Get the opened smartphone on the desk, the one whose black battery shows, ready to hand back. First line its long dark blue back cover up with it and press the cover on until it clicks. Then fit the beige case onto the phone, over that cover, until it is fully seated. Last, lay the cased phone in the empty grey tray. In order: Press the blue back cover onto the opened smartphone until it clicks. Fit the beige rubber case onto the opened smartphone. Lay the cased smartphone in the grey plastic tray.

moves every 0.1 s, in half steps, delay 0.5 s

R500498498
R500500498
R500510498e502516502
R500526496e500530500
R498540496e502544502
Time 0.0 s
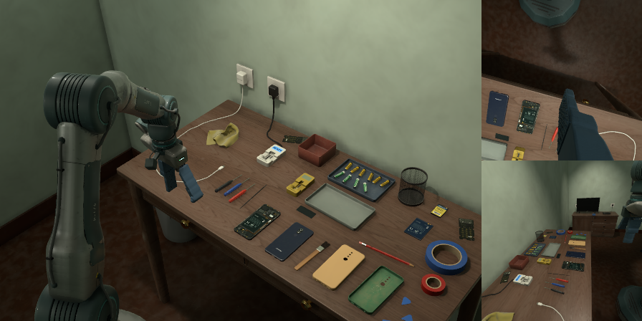C538 R439756547500600500427500568090e419637471

R500548498e501548506
R500552498e503550508
R500548496e502548504
R500544496e502546502
R498542496e502546502
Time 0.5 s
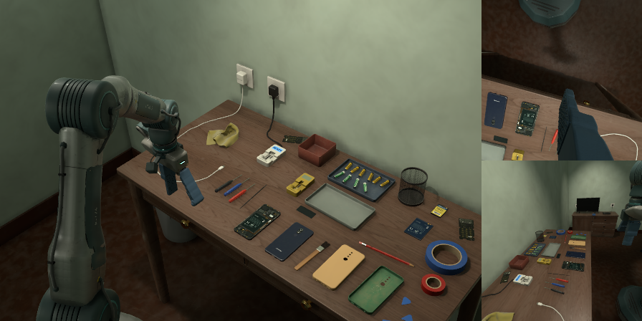C538 R439762547500600500427500568090e419642471

R500540498e502546502
R500542498e502546502
R500542498e502546502
R498540496e500546502
R500540496e500546502
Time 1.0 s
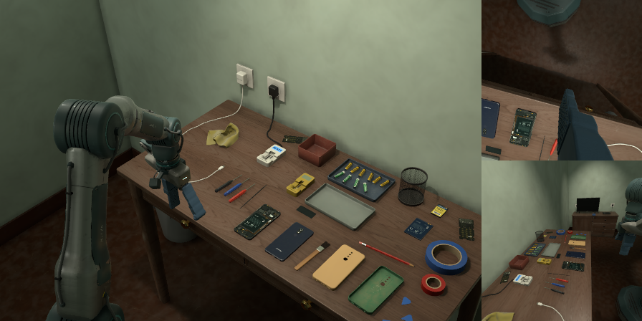C538 R439775547500600500427500568090e420654472

R500536496e500544500
R500528498e500542496
R500512498
R500502498
hold
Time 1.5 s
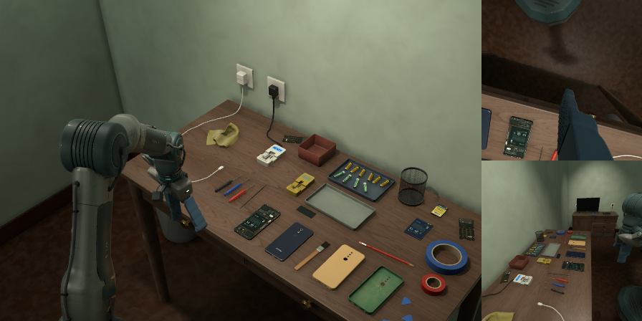C538 R439786547500600500427500568090e419666472

hold
hold
R512502503502500498494
R527504509504500496500
R554512520507500495500
